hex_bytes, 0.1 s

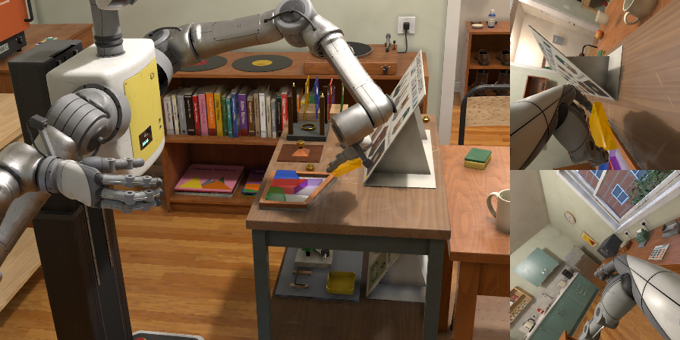R -214 484 1052, 92 10 37, 37 3 -93, 104, tips 9 -10 133, 25 112 135, 7 113 135, -11 113 131. L 190 727 1583, -41 79 45, -70 5 -71, 50, tips 11 -6 134, 17 -95 136, 7 -49 68, -11 -47 60. Base. Camera 827, -2 42 91, 100 5 0

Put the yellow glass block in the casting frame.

8008008008008008000008008008008008008008008008008008008007CC8108047797F7751AA6800800800800800800800800800800800800800800800
